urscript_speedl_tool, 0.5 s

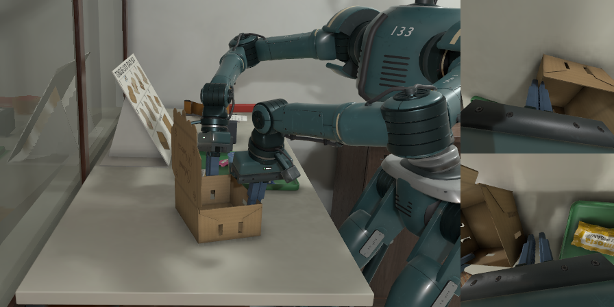R -28 433 1165, -2 95 -30, -34 28 90, 10. L 66 414 999, -10 95 28, -94 0 -35, 0. Base. Camera 471, 1 29 96, 100 -4 0

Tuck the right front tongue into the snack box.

speedl(in_tool([0.010, -0.038, 0.013, 0.00, 0.00, 0.00]), a=5) # right
rq_move(231) # right
speedl(in_tool([0.000, 0.000, 0.000, 0.00, 0.00, 0.00]), a=5) # left
rq_move(255) # left
set_base([0.000, 0.000, 0.000])
